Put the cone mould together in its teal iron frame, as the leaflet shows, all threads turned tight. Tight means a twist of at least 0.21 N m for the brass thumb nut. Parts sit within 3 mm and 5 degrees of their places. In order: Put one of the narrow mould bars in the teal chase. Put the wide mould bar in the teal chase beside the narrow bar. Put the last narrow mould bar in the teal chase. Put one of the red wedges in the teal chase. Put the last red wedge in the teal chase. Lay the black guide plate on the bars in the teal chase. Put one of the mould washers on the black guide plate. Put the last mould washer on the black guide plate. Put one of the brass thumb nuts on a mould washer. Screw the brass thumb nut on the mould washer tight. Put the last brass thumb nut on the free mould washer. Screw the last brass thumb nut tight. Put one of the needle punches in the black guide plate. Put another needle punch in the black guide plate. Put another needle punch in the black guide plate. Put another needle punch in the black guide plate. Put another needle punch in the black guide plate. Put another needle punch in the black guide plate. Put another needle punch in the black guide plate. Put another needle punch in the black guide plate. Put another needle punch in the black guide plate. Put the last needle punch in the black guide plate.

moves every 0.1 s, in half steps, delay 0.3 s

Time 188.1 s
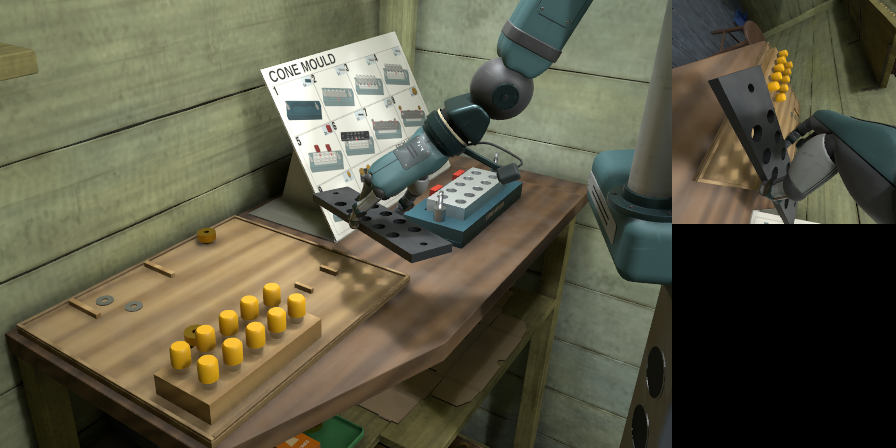C526 R516598461475586544413500451037t516511625i516582626m506545563e597476451

hold
hold
B500500499
B497500492
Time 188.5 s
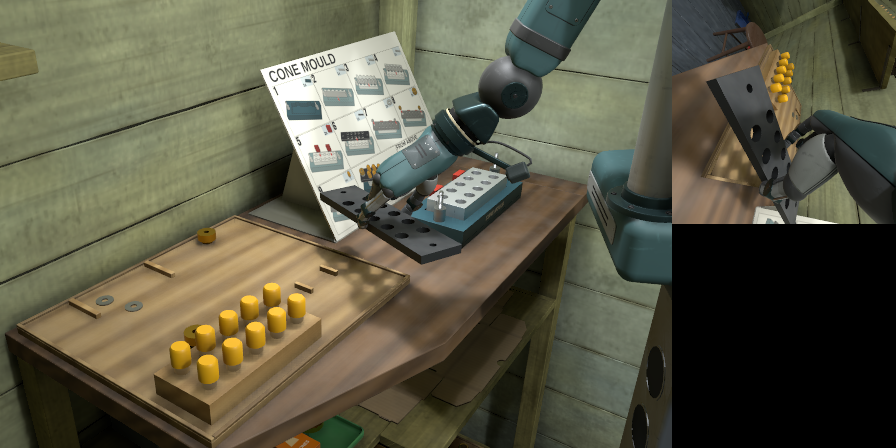C526 R518598461475586544413500451037t516511625i516582626m506545563e599475451

B491500478
R502498500 B484501461
B478501447
B474501438
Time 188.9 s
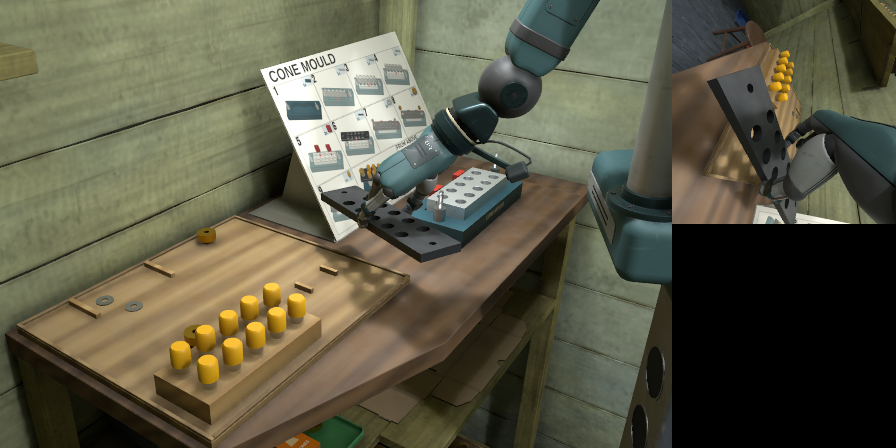C526 R518598462476586544412500452037t516511625i516582626m506545563e599475451

R500498500 B472502431
B471502426
R501496502 B470502428
B472502433
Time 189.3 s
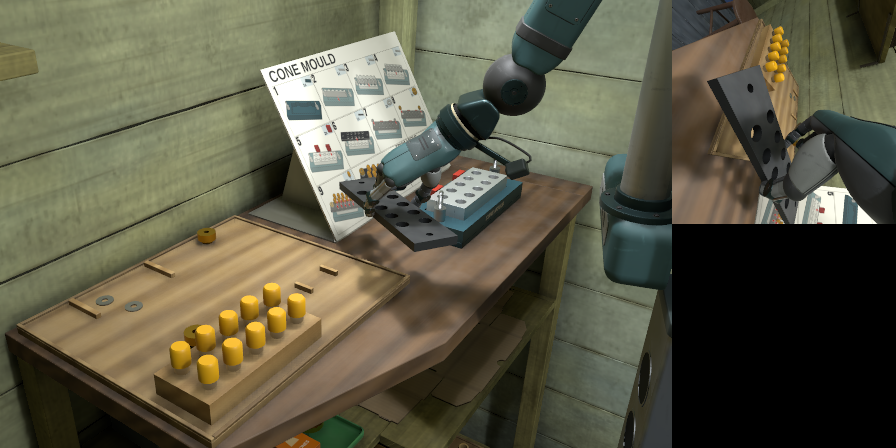C526 R522598471483586548406500466037t516511625i516582626m506545563e600475448

B476501441
B481501454
B487501468
R500498498 B493500483
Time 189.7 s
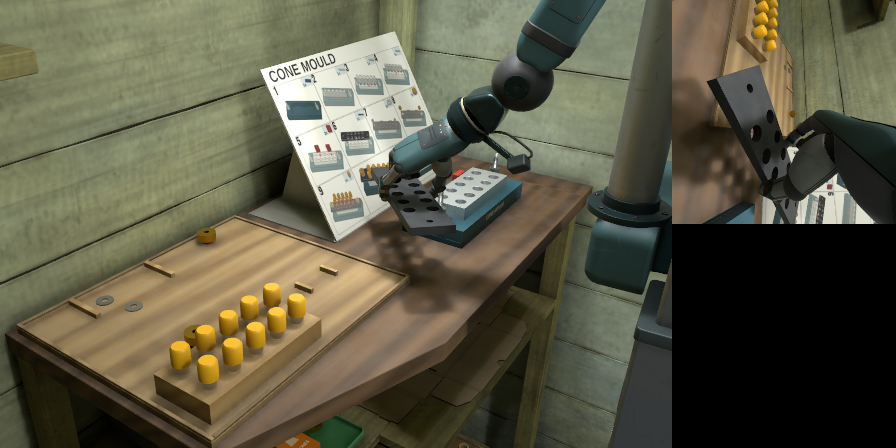C526 R529598482494586550401501487037t516511625i516582626m506545563e601475443

B493500495
R500498500 B484500501
B469500501
B456500502
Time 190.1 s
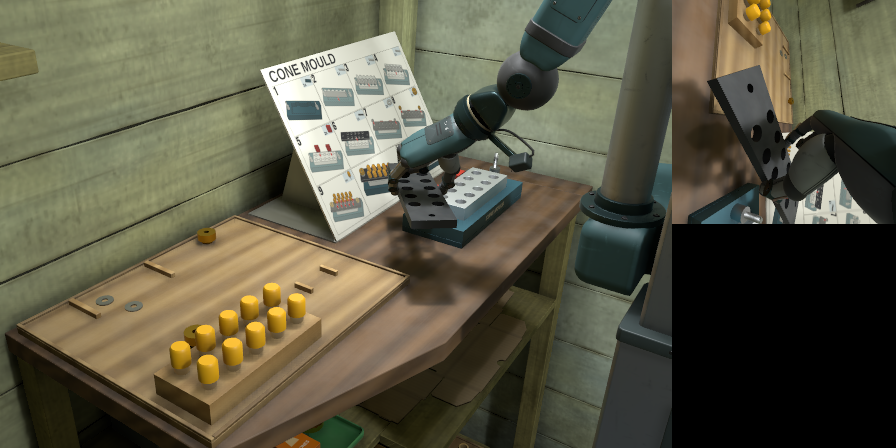C526 R532598485498586551400500495037t516511625i516582626m506545563e601475441

B446500502
B440500502
B438500501
B441500501
